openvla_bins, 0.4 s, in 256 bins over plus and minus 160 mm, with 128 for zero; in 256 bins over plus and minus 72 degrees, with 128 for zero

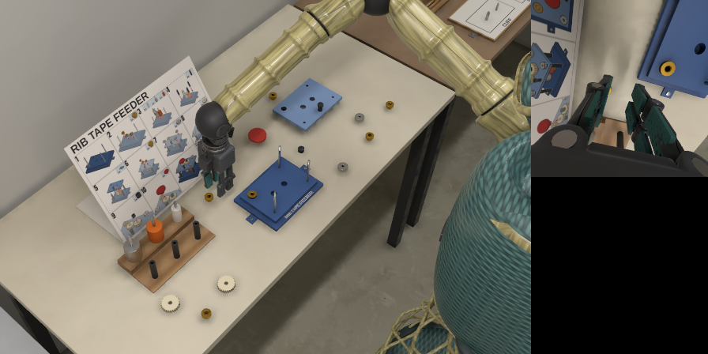R -120 14 1793, 0 63 78, 76 51 -41, 32. Base. Camera 1486, 0 -63 -78

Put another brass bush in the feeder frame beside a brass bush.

109 139 141 128 128 128 73 128 128 128
